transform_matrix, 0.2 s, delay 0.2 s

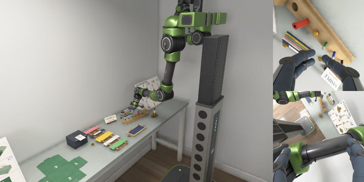R 246 -233 1629, 10 8 -99, 89 -45 5, 126, tips 0 -75 146, 12 74 147, -12 74 147. L 552 132 907, 51 -13 -85, -43 82 -38, 14, tips 0 16 145, 12 -16 147, -12 -15 146. Base. Camera -557 1335 1723, 61 -71 -35, -76 -65 -3
right matrix: 0.446 0.890 0.097 0.246 0.888 -0.453 0.078 -0.233 0.113 0.052 -0.992 1.629; gripper: 0.126; thumb: 0.000 -0.075 0.146; index: 0.012 0.074 0.147; middle: -0.012 0.074 0.147
left matrix: -0.746 -0.433 0.507 0.552 -0.561 0.818 -0.126 0.132 -0.360 -0.378 -0.853 0.907; gripper: 0.014; thumb: 0.000 0.016 0.145; index: 0.012 -0.016 0.147; middle: -0.012 -0.015 0.146
base: 0.000 0.000 0.000

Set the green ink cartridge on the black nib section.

right matrix: 0.446 0.890 0.097 0.246 0.888 -0.453 0.077 -0.233 0.113 0.052 -0.992 1.629
left matrix: -0.747 -0.431 0.506 0.551 -0.559 0.819 -0.127 0.132 -0.360 -0.378 -0.853 0.877; middle: -0.012 -0.015 0.147
